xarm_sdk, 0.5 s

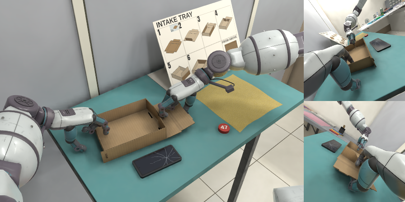R 671 -68 15, 12 36 -92, 26 89 38, 21, tips 24 29 133, 25 87 135, 8 54 93. L 748 205 30, -9 -28 -96, 9 95 -29, 44, tips 22 -15 151, 22 -102 153, 8 -56 99. Base. Camera 164 459 710, 58 -50 -65, -66 -75 -1
right.set_servo_cartesian([671.2, -68.3, 15.3, 157.6, 1.0, 163.5])
right.set_gripper_position(153)
right.move_thumb(24.4, 28.9, 133.4)
right.move_index(25.0, 87.4, 135.0)
right.move_middle(8.4, 54.2, 93.2)
left.set_servo_cartesian([748.3, 205.2, 30.0, -163.4, -3.7, 173.2])
left.set_gripper_position(311)
left.move_thumb(21.6, -15.4, 150.6)
left.move_index(21.9, -102.5, 153.1)
left.move_middle(8.2, -56.2, 99.1)
base.move(0.0, 0.0, 0.0)

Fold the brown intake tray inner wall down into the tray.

right.set_servo_cartesian([672.1, -67.8, 14.4, 157.4, 1.0, 163.5])
right.set_gripper_position(154)
right.move_thumb(24.2, 28.1, 132.6)
right.move_index(24.4, 87.3, 134.9)
right.move_middle(8.4, 54.2, 93.3)
left.set_servo_cartesian([747.7, 203.5, 24.0, -170.0, -2.3, 170.0])
left.set_gripper_position(325)
left.move_thumb(20.9, -13.2, 151.5)
left.move_index(21.9, -102.4, 153.2)
left.move_middle(8.3, -55.2, 91.6)
